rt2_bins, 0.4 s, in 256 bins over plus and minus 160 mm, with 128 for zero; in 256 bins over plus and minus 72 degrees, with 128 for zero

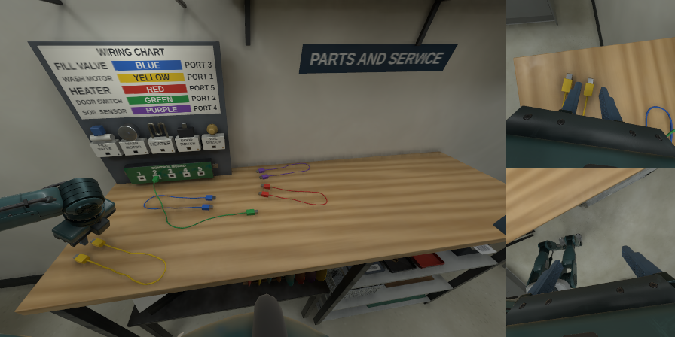R 270 -375 303, 0 0 -100, 0 -100 0, 110. L 362 485 56, 9 50 -86, 98 -18 0, 34. Base. Head 4 36. Camera 117 6 489, 81 6 -59, 7 -100 0

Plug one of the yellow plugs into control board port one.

0 128 128 128 128 128 128 0 128 128 115 128 128 128 177 128 128 128 128 128
